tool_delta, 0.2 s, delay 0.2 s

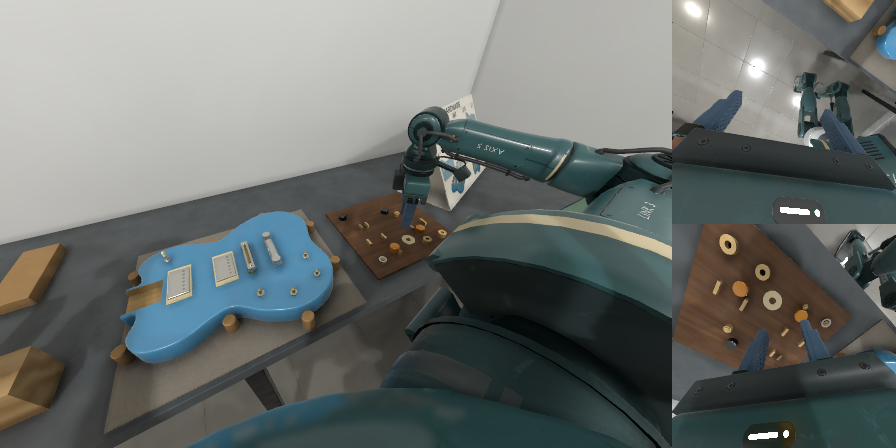R 169 336 444, -1 100 0, -21 0 -98, 45. L -440 85 -158, 0 100 0, 73 0 69, 110. Base. Head -43 39. Camera 424, 0 63 78, 100 0 0

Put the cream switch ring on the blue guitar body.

R525484532500501472500 L500500500 B500500500 E500500
